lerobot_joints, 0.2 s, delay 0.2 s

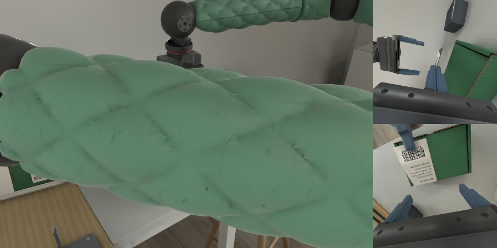R joints 91 23 -92 91 90 -88 -96, 820 28 190, 0 0 -100, 29 96 0, 110. L joints 96 31 -131 129 -19 -84 32, 703 33 144, 96 -26 -10, -10 3 -99, 0. Torso joints 671. Base. Camera 270 556 567, 60 -60 -52, -71 -70 0
{"right_j1.pos": 90.6, "right_j2.pos": 23.0, "right_j3.pos": -92.3, "right_j4.pos": 90.5, "right_j5.pos": 90.1, "right_j6.pos": -87.5, "right_j7.pos": -95.8, "right_grip.pos": 100, "left_j1.pos": 96.3, "left_j2.pos": 31.3, "left_j3.pos": -131.1, "left_j4.pos": 129.1, "left_j5.pos": -18.8, "left_j6.pos": -84.5, "left_j7.pos": 31.6, "left_grip.pos": 0, "t1.pos": 670.9, "forward.pos": 0.0, "left.pos": 0.0, "turn_left.pos": 0.0}

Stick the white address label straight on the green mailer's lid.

{"right_j1.pos": 90.9, "right_j2.pos": 23.1, "right_j3.pos": -92.2, "right_j4.pos": 90.5, "right_j5.pos": 90.3, "right_j6.pos": -87.8, "right_j7.pos": -95.9, "right_grip.pos": 100, "left_j1.pos": 92.6, "left_j2.pos": 37.4, "left_j3.pos": -128.1, "left_j4.pos": 128.4, "left_j5.pos": -23.2, "left_j6.pos": -78.6, "left_j7.pos": 28.5, "left_grip.pos": 0, "t1.pos": 666.3, "forward.pos": 0.0, "left.pos": 0.2, "turn_left.pos": 0.0}
